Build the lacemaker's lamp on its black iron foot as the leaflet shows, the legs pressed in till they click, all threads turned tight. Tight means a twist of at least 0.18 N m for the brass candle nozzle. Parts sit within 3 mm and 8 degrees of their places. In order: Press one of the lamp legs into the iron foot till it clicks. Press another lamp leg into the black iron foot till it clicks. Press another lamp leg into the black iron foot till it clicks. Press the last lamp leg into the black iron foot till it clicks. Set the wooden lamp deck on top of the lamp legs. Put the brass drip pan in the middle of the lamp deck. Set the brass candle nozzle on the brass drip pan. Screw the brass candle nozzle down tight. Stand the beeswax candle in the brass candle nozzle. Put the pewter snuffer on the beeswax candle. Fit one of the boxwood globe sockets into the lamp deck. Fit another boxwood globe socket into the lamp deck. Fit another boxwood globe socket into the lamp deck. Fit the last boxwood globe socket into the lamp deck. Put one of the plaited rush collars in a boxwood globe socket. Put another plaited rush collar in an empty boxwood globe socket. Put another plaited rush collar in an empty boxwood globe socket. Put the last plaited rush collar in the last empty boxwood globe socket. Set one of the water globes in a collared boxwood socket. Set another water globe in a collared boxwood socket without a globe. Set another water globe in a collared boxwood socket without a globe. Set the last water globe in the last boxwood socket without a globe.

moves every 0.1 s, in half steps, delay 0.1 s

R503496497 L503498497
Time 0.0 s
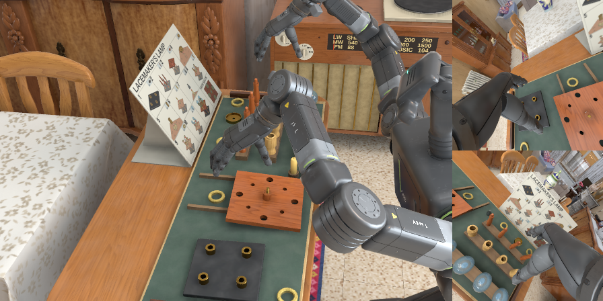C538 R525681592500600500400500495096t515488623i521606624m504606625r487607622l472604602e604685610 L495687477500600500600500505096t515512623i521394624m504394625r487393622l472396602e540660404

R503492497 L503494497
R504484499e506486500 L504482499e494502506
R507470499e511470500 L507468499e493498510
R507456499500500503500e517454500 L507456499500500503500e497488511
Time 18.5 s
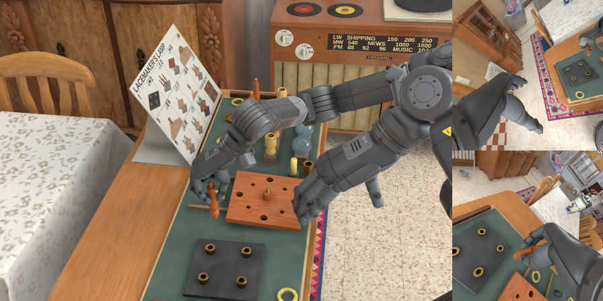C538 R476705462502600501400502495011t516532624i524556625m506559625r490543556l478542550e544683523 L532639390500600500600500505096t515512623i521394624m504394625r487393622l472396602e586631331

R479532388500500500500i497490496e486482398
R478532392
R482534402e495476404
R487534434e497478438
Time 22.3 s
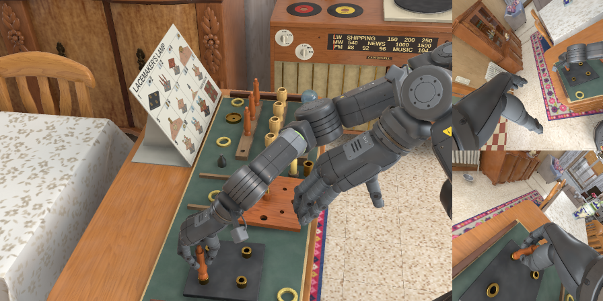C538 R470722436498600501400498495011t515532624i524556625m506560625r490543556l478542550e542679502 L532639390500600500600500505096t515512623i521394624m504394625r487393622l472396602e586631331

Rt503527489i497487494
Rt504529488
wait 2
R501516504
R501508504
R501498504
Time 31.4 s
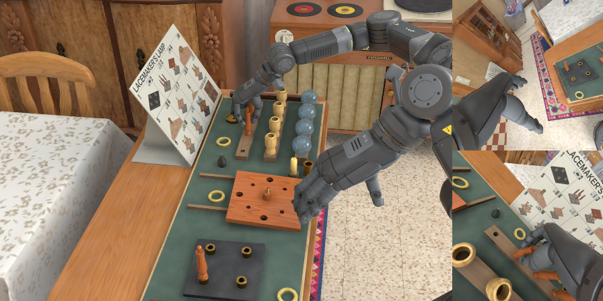C538 R499725575500600500400500495017t515528625i524558626m506560625r490540566l479539560e599665591 L532638391500600500600500505096t515512623i521394624m504394625r487393622l472396602e586631331

Rt501516496i499496498m500492498r500500497l500500498
Rm500492498
Rt501516496i498494498m500492497r500500497l501500497
Rt501516495i498493497m500491496r500500497
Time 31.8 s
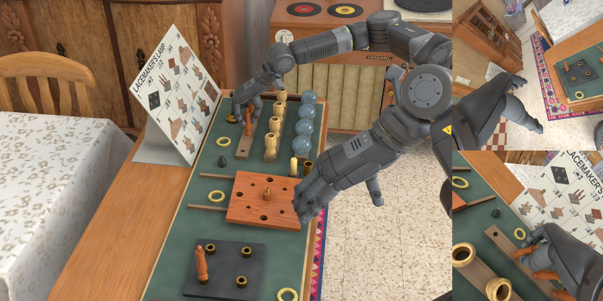C538 R499725575500600500400500495013t515531624i524559626m506559626r490540563l479539557e599665591 L532638391500600500600500505096t515512623i521394624m504394625r487393622l472396602e586631331

Rr500500497l501501498
Rt501516495i499492497r500500497l500500498
Rt501517495m499490496r500500497l500500498
Rm499490495l500500498
Rt501518494r500501497l500501498
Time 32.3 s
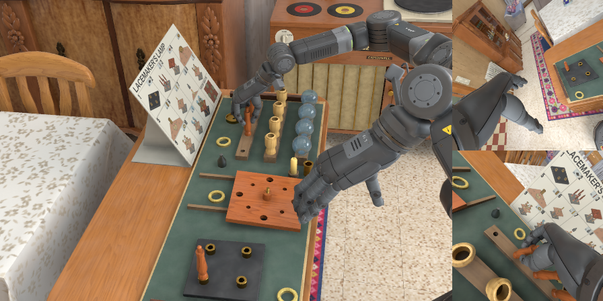C538 R499725575500600500400500495013t515531624i524558625m506559626r490540560l479540554e599665591 L532638391500600500600500505096t515512623i521394624m504394625r487393622l472396602e586631331

R501488499m500489495l500501498
R501468499t501519494r500501498l500501498
R500450483r500501498
R500444455i498492497m499488494l500501499
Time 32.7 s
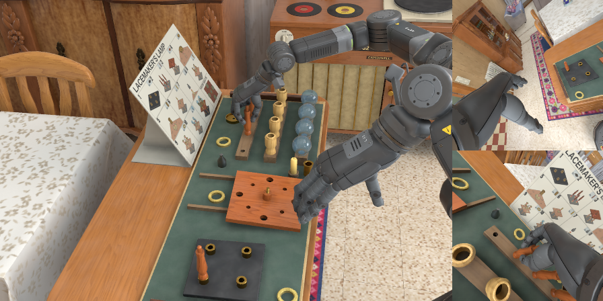C538 R499722575500600500400500495013t515531624i524558625m507559626r490541557l478541552e600663591 L532639391500600500600500505096t515512623i521394624m504394625r487393622l472396602e586631331

R497456421500498500500t501520493r500501499
R496476394r499502499e470512490
R493490380500496500500t502521493i498491497m499487494e459520484
R492496373
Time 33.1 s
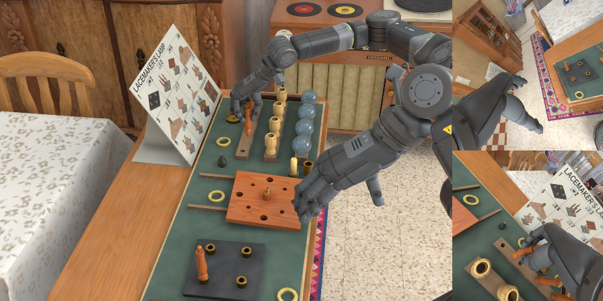C538 R499715560500600500400500494012t515531624i524558625m506559626r490542556l478542551e595665589 L532638391500600500600500505096t515512623i521394624m504394625r487393622l472396602e586631331

R493498374500496500500
R495498373
R496496374500496500500
R495494373
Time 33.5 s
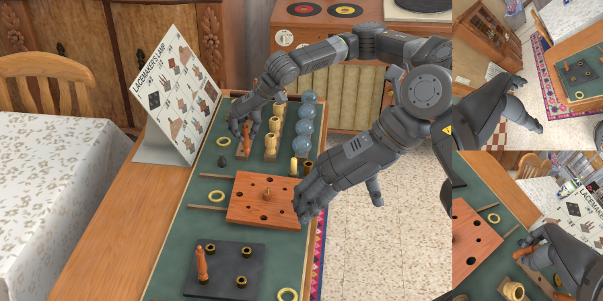C538 R497715535500600500400500492012t516531624i524558625m505559626r490543556l478542551e584673583 L532639391500600500600500505096t515512623i521394624m504394625r487393622l472396602e586631331

R493494374500496500500e427534446
R493496374e425530439
R495496376500496500500e427528432
R496496374500496500500e427528423
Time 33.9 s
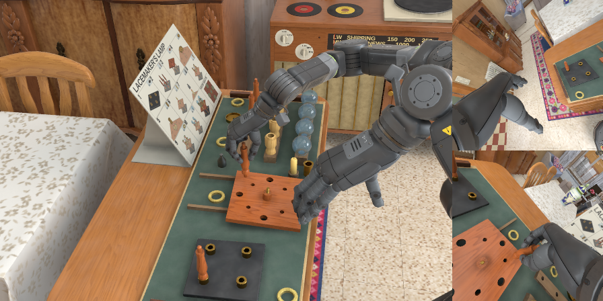C538 R496715511500600500401500490012t516531624i524558625m505559626r490543556l478542551e569679571 L532639391500600500600500505096t515512623i521394624m504394625r487393622l472396602e586631331

R495496376500496500500t500521493e429524418
R495498376e432520412
R495496376500498500500
R496496374500496500500
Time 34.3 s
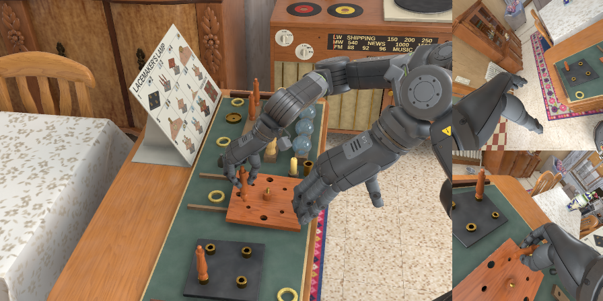C538 R494714486500600500401500488012t515531624i524558625m505559626r490543556l478542551e556683554 L532639391500600500600500505096t515512623i521394624m504394625r487393622l472396602e586631331

R495494376
R496496377500496503500
R496496377
R496496377499496501500e466492392
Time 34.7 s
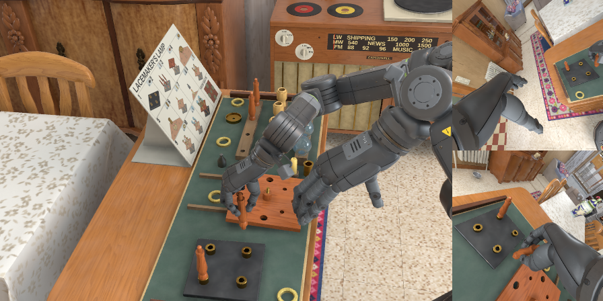C538 R493714462500600501401500485012t515531624i524558625m505559626r490543556l478542551e547685533 L532639390500600500600500505096t515512623i521394624m504394625r487393622l472396602e586631331

R495496381500496500500e472486392
R496498385e480484395
R499508408500498500500m501487493
R499518442499498501500
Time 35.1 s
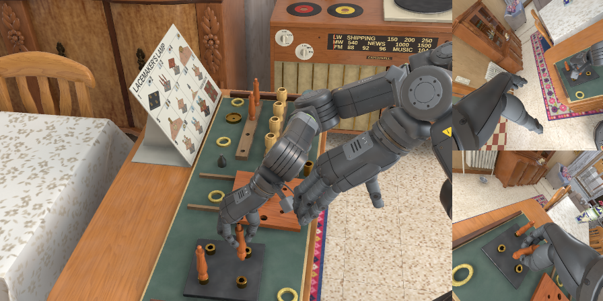C538 R492714438500600501401500483012t515531624i524558625m505559626r490543556l478542551e543682513 L532639390500600500600500505096t515512623i521394624m504394625r487393622l472396602e586631331

R500522477
R501514496
hold
hold
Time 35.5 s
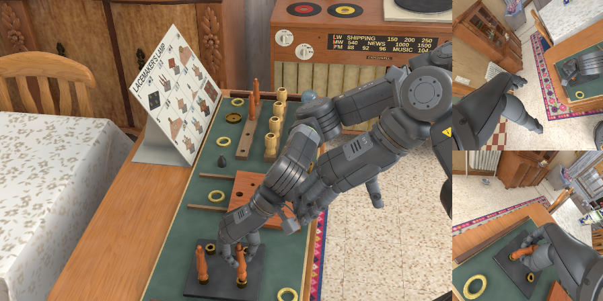C538 R492717433500600501402500482012t515531624i524558625m507559626r490543556l478542551e543684511 L532639390500600500600500505096t515512623i521394624m504394625r487393622l472396602e586631331

hold
hold
hold
R501498504
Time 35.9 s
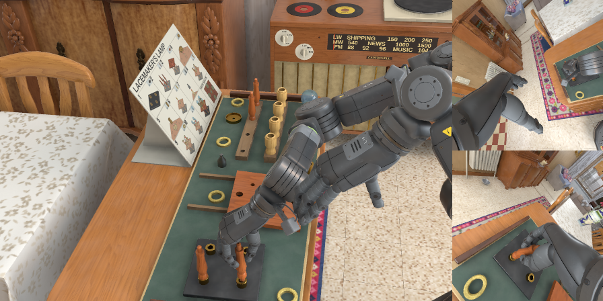C538 R492718432500600501402500482012t515531624i524558625m507559626r490543556l478542551e543684510 L532639390500600500600500505096t515512623i521394624m504394625r487393622l472396602e586631331

R503498506
R503498506
Rt502521493i498493497m498485492
hold
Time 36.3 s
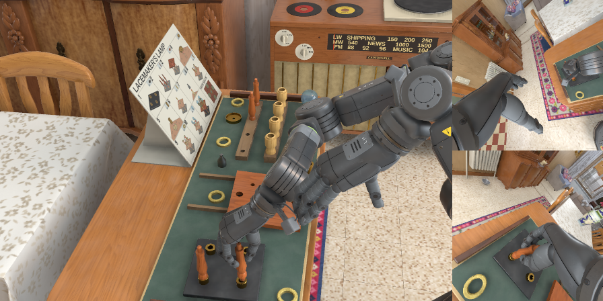C538 R492718433500600501402500482012t515531624i524558625m507559626r490543556l478542551e543684511 L532639390500600500600500505096t515512623i521394624m504394625r487393622l472396602e586631331

hold
R501500501503500503500
R501502501506500506500
R501502501506500506500
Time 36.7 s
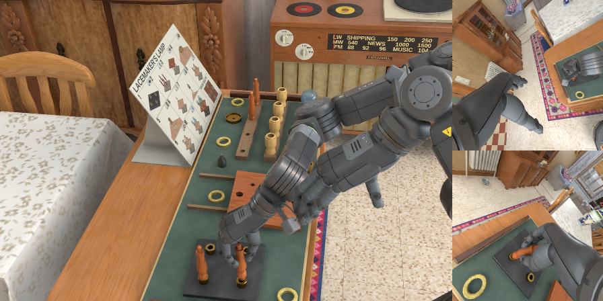C538 R492718433499600502402499482012t515531624i523558625m506559626r490543556l478542551e543684511 L532639390500600500600500505096t515512623i521394624m504394625r487393622l472396602e586631331

hold
R501498501
hold
R501500501
R503504503
